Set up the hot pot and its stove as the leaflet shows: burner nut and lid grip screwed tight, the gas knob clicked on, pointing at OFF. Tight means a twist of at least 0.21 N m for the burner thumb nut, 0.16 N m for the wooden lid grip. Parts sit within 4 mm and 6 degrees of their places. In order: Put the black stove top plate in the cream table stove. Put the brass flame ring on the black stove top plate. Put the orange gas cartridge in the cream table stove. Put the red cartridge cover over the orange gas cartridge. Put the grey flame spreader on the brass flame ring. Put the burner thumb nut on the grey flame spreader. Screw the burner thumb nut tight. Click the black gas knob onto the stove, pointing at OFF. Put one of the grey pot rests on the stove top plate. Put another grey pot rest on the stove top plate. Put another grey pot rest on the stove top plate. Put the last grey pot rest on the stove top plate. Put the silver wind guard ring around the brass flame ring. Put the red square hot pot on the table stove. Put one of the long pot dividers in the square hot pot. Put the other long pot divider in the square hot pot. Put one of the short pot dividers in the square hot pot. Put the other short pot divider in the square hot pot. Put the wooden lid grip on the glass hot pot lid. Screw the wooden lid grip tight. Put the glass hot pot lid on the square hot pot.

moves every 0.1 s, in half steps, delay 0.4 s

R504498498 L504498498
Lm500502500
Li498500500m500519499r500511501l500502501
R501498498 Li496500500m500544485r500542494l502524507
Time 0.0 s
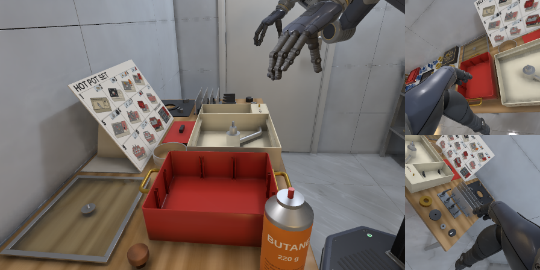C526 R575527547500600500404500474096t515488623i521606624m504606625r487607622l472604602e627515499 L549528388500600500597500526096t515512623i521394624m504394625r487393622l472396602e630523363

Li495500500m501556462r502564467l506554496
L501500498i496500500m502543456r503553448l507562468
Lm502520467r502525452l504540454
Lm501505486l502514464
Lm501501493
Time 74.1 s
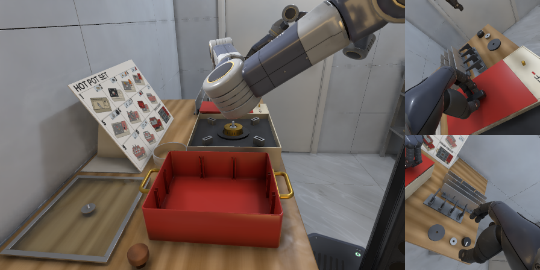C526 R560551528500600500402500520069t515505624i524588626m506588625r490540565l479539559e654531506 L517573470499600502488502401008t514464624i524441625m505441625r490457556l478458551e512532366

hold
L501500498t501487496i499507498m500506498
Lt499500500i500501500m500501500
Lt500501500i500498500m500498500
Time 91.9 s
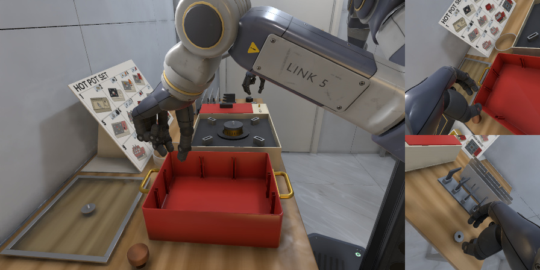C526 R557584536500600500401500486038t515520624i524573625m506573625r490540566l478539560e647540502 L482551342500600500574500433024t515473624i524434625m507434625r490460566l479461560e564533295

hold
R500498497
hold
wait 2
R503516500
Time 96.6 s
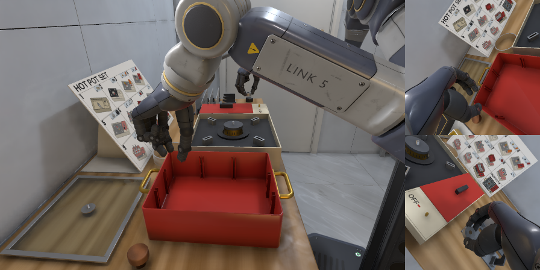C526 R540569487500600501403500475020t515529624i524564625m506564625r490543556l478542551e637542504 L482551342500600500574500433024t515473624i524434625m507434625r490460566l479461560e564533295

R467488398500492500500e413496502
R467488400499492502500e412498491
R467488400499494502500e409496484
R467490400499494502500e407492477
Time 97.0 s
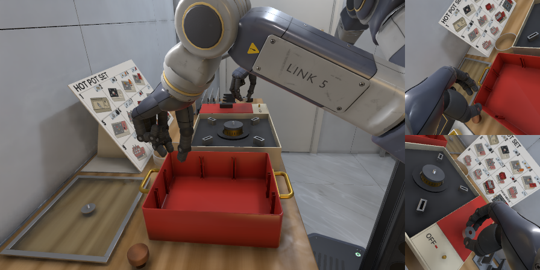C526 R531566461500600501405500469020t515529624i524564625m506564625r490543556l478542551e621544504 L482551342500600500574500433024t515473624i524434625m507434625r490460566l479461560e564533295

R469490402499494502500e407490470
R473490412499494502500e417488467
R479490429499494502500e433486469
R486492452e457490478
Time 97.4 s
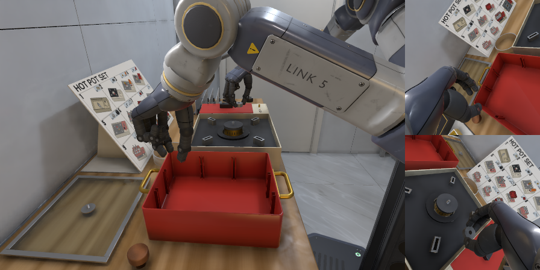C526 R524564442500600500406500465020t515529624i524564625m506564625r490543556l478542551e601543501 L482551341500600500574500433024t515473624i524434625m507434625r490460566l479461560e564534295

R493496472t502513496i498493498
R498498489
hold
hold
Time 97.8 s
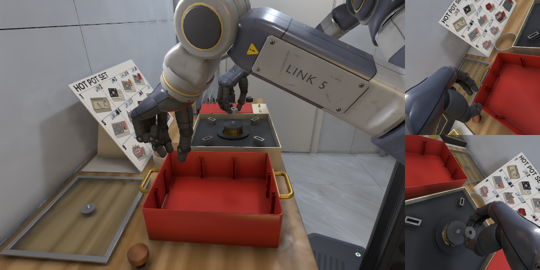C526 R518563425500600500408500461020t515529624i524564625m506564625r490543556l478542551e585540495 L482551341500600500574500433024t515473624i524434625m507434625r490460566l479461560e564534295

hold
hold
R503498502
R505500504
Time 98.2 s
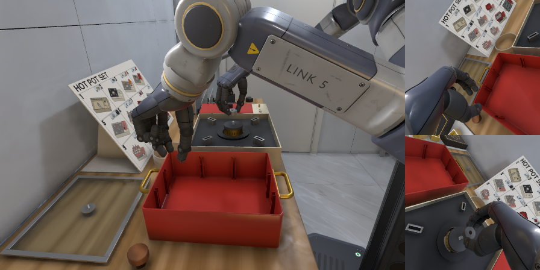C526 R518563424499600500408499461020t515529624i524564625m506564625r490543556l478542551e584540494 L482551341500600500574500433024t515473624i524434625m507434625r490460566l479461560e564534295

hold
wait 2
R504500501503498500500
R509506502
R506516502502500501500
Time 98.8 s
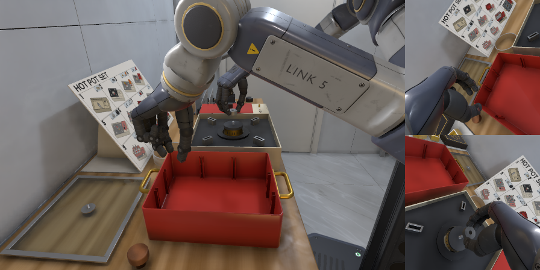C526 R518563424499600500408499461020t515529624i524564625m506564625r490543556l478542551e585540494 L482551341500600500574500433024t515473624i524434625m507434625r490460566l479461560e564534295

R504526501
R504528501
R502522501
R502512501
hold
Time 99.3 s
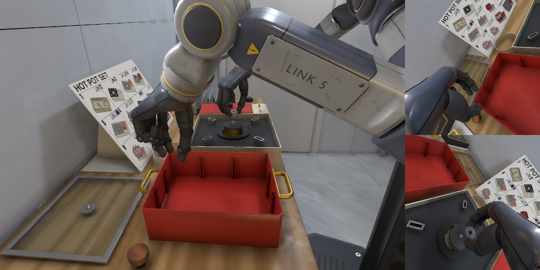C526 R519566424499600501408500461020t515529624i524564625m506564625r490543556l478542551e587542494 L482551341500600500574500433024t515473624i524434625m507434625r490460566l479461560e564534295

R504500501
hold
hold
R502502501
